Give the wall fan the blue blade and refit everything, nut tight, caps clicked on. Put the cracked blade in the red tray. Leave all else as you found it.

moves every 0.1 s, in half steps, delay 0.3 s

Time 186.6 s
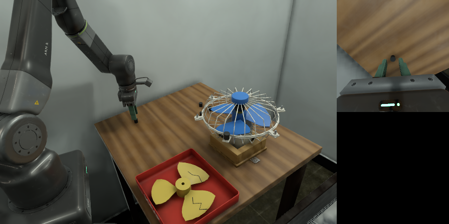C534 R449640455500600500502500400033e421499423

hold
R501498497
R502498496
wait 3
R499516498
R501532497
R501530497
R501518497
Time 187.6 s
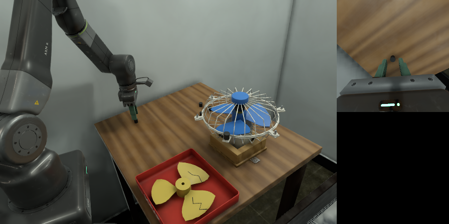C534 R449641455500600500502500400033e422500424

R499508498
R499502498
hold
R499498498500500500482
hold
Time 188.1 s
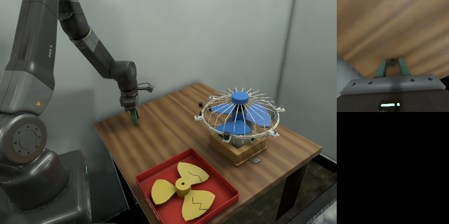C534 R450646454500600500502500400033e423503428

hold
hold
hold
hold
hold
hold
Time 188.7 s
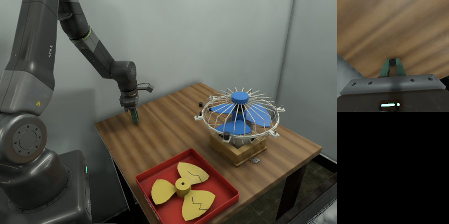C534 R449646455500600500502500400017e423503428

R504472495
R510444489
R533428470
R559426451
R574428438
R580434432
R583438430500500500500
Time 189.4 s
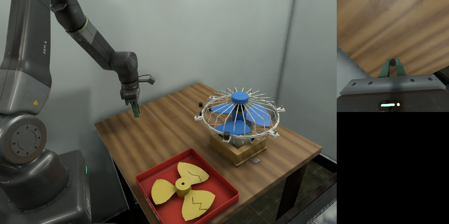C534 R459630447500600500502500400017e424494415

R585442429
R585444429
R584444427
R587444428
R587448428
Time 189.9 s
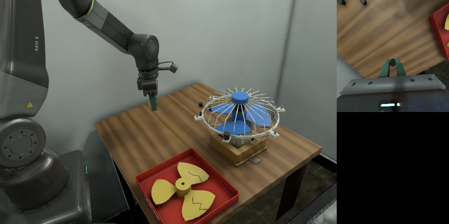C534 R479616430499600500502500400017e431485396

R589452427
R587456428
R577474434
R563494446499500498492
R537516469499500498492
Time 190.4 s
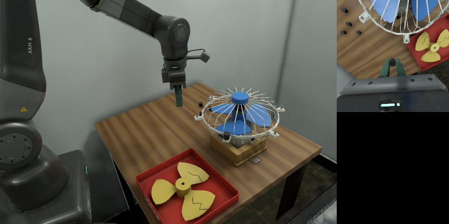C534 R503602410500600500502500400017e438483384

R512528490499500498492
R499522498
hold
hold
hold
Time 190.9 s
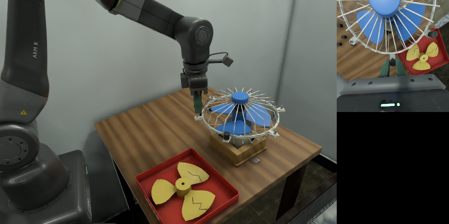C534 R512605402500600500502500400016e445486383

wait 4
R497498499
hold
hold
R497508499
R497516499
R498522501
R497526499
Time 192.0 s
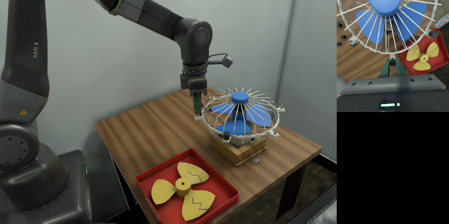C534 R512606403500600500502500400016e445487383

R499528498
R499528498
R497530499
hold
hold
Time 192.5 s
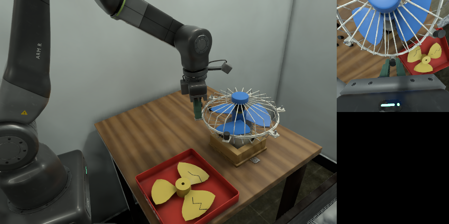C534 R512610403501600500502500400016e447488384

R497524499
R497522499
R497508499
R497496499
R497492499
hold
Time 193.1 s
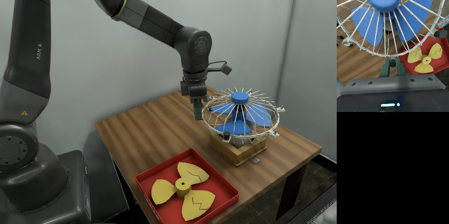C534 R512611403501600500502500400016e448488384

hold
R497492499500500500517
hold
hold
hold
hold
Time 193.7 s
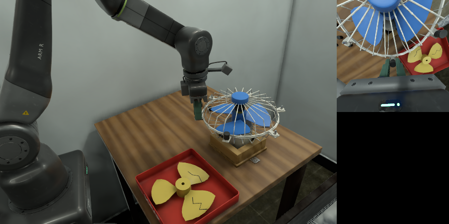C534 R512610403501600500502500400033e447488384

hold
hold
hold
R499470498
R500442504
R502440529500504500500
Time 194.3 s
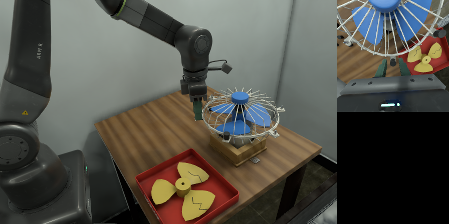C534 R512610403500600500502500400033e447488384

R507458562500506500500
R511490592500510500500
R512518611500512500500
R513536617501512502500
R514544615503512501500
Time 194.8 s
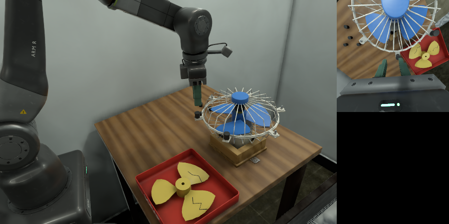C534 R514599415500600500497500400033e443487387

R514550612502512499500
R513552613502512499500
R513556610502512499500
R513560606502512499500
R511568600502510499500
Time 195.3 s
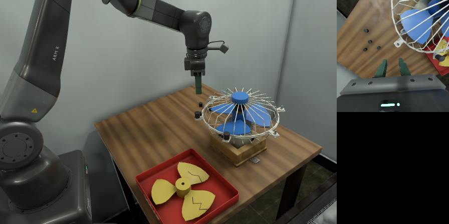C534 R518610444500600499487499401033e452501407

R510576591502508499500
R510582567502508499500
R507578541
R502558515
R499534503
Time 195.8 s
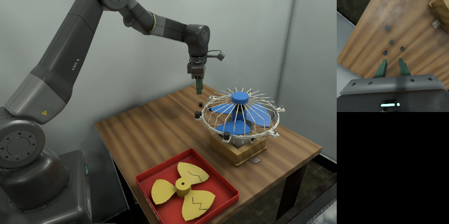C534 R521629471500600499478499403033e458523425

R499512498
hold
hold
hold
hold
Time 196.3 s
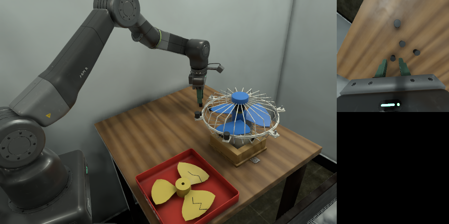C534 R522640475500600500476500403033e460529429

hold
R500498496
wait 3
R501514497
R501530497
R501532497
R499520498
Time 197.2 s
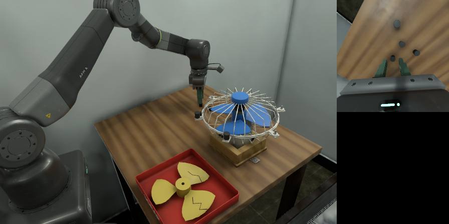C534 R522640475500600500476500403033e461530429

R499508498
hold
hold
R499498498500500500482
hold
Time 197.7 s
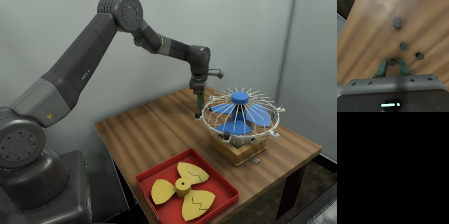C534 R522646475500600500476500403033e462533430

hold
hold
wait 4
R500470496500502500500
R501440487500506500500
R503416465500518500500
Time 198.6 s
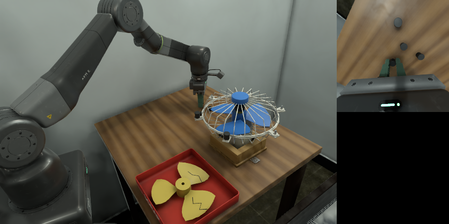C534 R522646475500600500476500403017e462533430

R507408441500530500500
R509404425500538500500
R509410418500542500500
R511416413500544500500
R511418410500544500500
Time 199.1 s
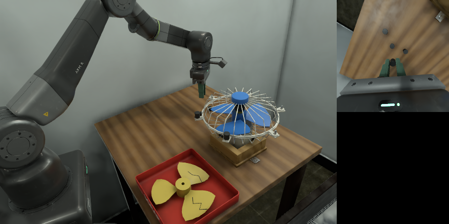C534 R524623461500600500453500412017e459517419

R511422410500546500500
R511430410498546501500
R509454421498540501500
R508480438500532500492
R505508466500518500492
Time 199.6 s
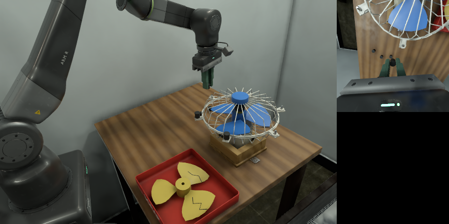C534 R527604440500600500423500436017e455500402

R500524488500506500492
R498522497
R499506498
hold
hold
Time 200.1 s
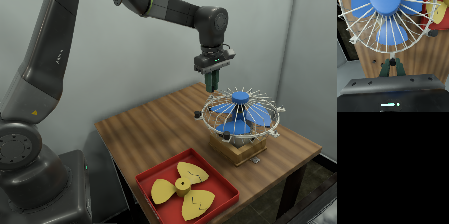C534 R528605431500600500414500449016e456499398

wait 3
R499508498
R499518498
R499524498
R499524498
R497526499
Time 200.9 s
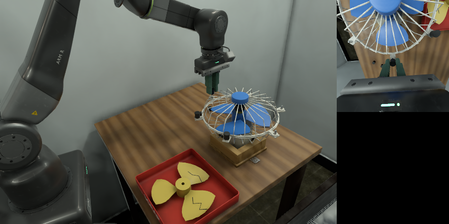C534 R528607431500600500414500449016e456500399

R499530498
R499532498
hold
hold
R499526498498500501500
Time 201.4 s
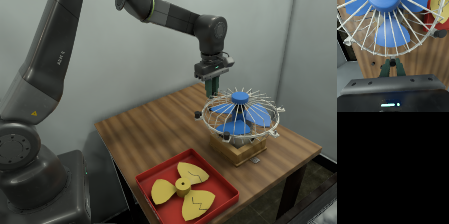C534 R528610431501600501414501448016e458501400

R499522498
R499508498
R499494498
R499492498
hold
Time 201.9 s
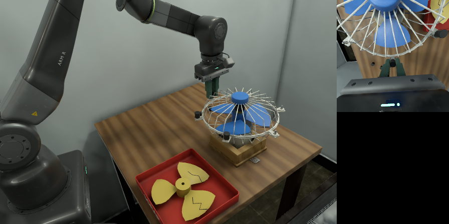C534 R528611431500600500414500448016e458501400

hold
R499490498500500500517
hold
hold
hold
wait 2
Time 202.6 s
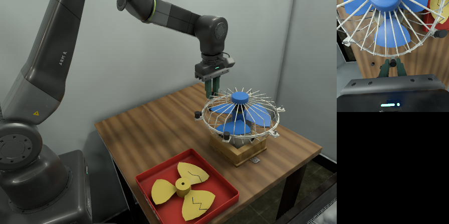C534 R528610431500600500414500448033e457500399

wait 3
R497500499
hold
R497500499
hold
hold
R499472498
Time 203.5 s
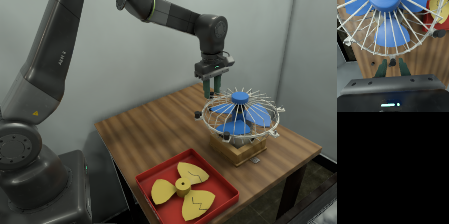C534 R528610432500600500414500448033e457501400

R498448501500498500500
R492462517502494499500
R486500537500488500500
R483544558500482500500
R479580571500478500500
R475600573500478500500
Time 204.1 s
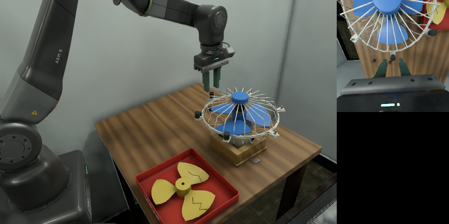C534 R526604436500600500417500444033e454499400

R476604567502480499500
R483602551502484499500
R488592534502488499500
R494564516
R497536502
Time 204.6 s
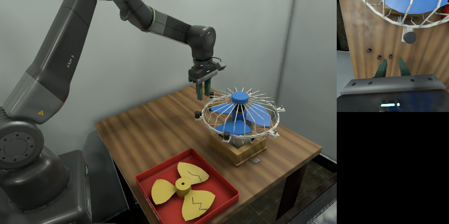C534 R521627453500600500428500431033e459514416

R501514497
R500504496500500500500
R499498498
hold
hold
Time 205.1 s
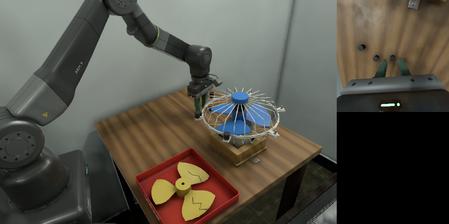C534 R521640456500600500431500428033e461520420

hold
hold
hold
R501496497
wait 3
R499516498
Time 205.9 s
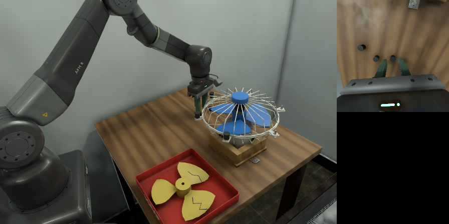C534 R521640456500600500431500428033e461520420

R500532496
R501530497
R501518497
R499508498
hold
hold
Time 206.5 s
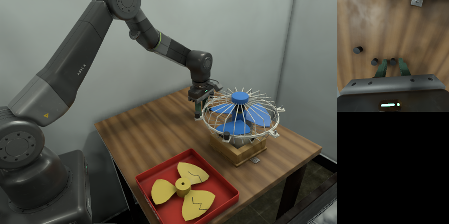C534 R521646456500600500431500428033e463523421

R499498498500500500482
hold
hold
hold
hold
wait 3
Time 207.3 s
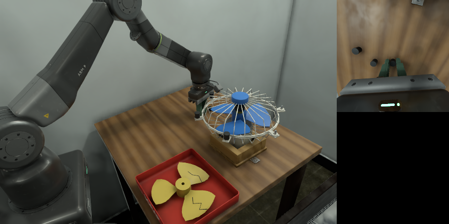C534 R521646456500600500431500428017e463523421

R499468498
R501432497500498500500
R507400493500490500500
R516384488500478500500
R531380478500458500500
R546388471500438500500
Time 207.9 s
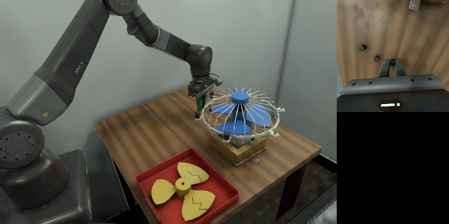C534 R522634455500600500433500426017e460516418

R562406463501420502500
R570426458501406502500
R575446454500400500500
R575460454499398498500
R575470454499398498500
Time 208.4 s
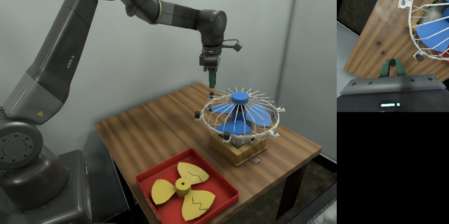C534 R538605446500600501499501400017e461509407

R575480454500400500500
R570496458500406500500
R561510461500418500492
R534524476499448498492
R511532491499480498492
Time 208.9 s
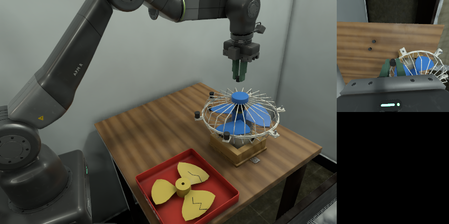C534 R558600434499600500579501438017e473517402

R500522500
hold
hold
hold
hold
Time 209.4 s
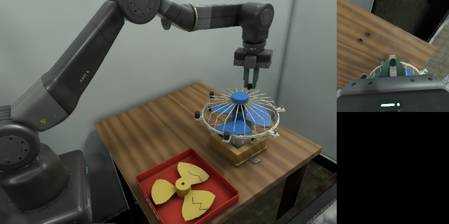C534 R561605432500600500587500451016e477522402

hold
R497508499
R497518499
R499524498
R499524498
R498526497
R499528498
R499530498
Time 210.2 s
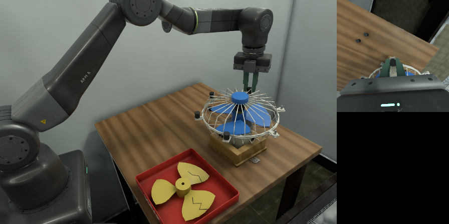C534 R561610433500600500587500451016e478523403

hold
R499530498
hold
R499526498
R499512498
R499496498
R499492498
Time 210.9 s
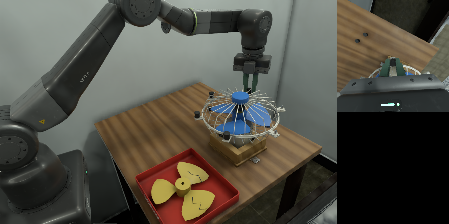C534 R561610433501600500587499451016e478524403

hold
hold
R499492498502500499517
hold
hold
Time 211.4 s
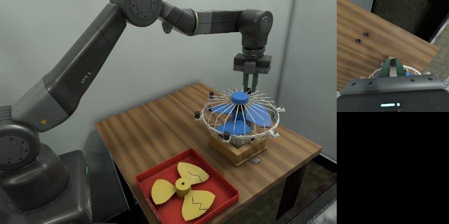C534 R561610433500600500587500451016e478523403

hold
hold
hold
hold
hold
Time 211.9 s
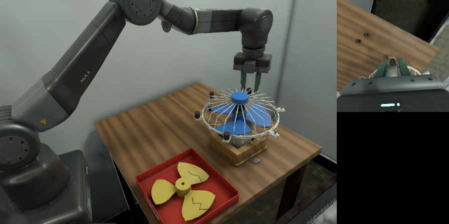C534 R561609432500600500587500451033e477523402

hold
hold
hold
R497500499
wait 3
R497472499
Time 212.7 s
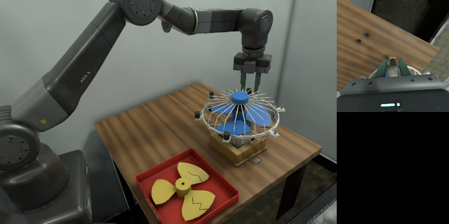C534 R561609433500600500587500451033e477523402

R494450502500502500500
R479462518500514500500
R459494540500528500500
R441528559500542500500
R431554570500550500500
R429570574500552500500
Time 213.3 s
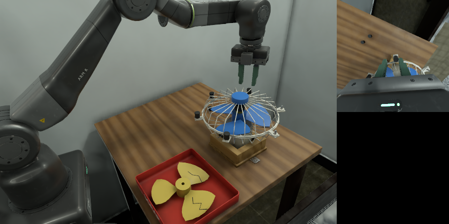C534 R555604439500600500579500439033e473519404

R430574573500550500500
R432578567500548500500
R437582561501546502500
R451582550501536502500
R467578533502524499500
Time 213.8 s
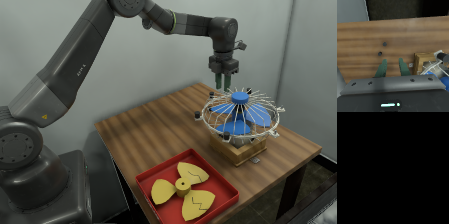C534 R536624459500600499543499410033e466521416

R483556514502512499500
R494530502
R499512498
hold
R499498498
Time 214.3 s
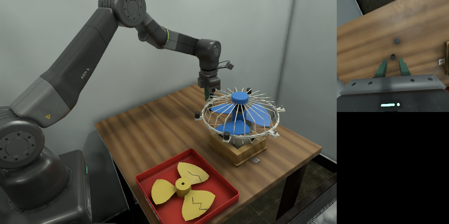C534 R530639465500600500528500404033e466529423

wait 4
R501496497
hold
hold
hold
R501514497
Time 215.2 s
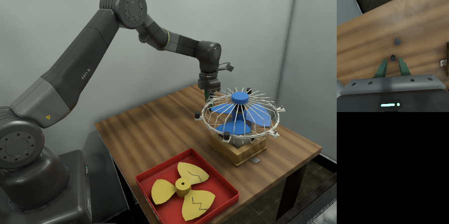C534 R531640465500600500528500404033e466529423

R501530497
R501532497
R499520498
R499508498
hold
hold
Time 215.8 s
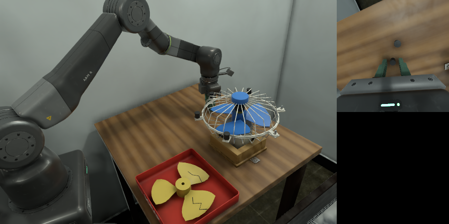C534 R531646465500600500528500404033e467533425

R499498498500500500482
hold
hold
hold
hold
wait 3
